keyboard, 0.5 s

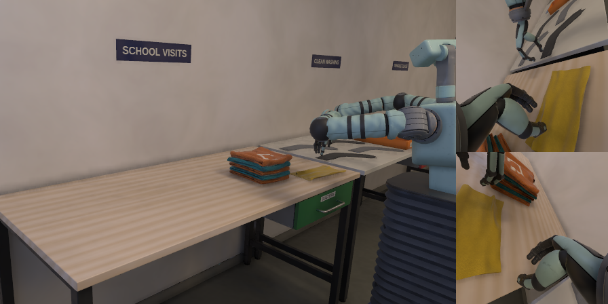R 534 425 2004, 10 100 0, -99 10 8, 31, tips 13 18 104, 18 61 105, 3 61 105. L 462 416 1799, 0 100 0, 18 0 -98, 30, tips 13 -18 104, 18 -61 106, 4 -61 105. Base. Camera 1336, 1 24 97, 100 -5 0

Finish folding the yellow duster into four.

R> d1 f6 s9 k1 q18 j3 x1 L> d49 f7 w27 e14
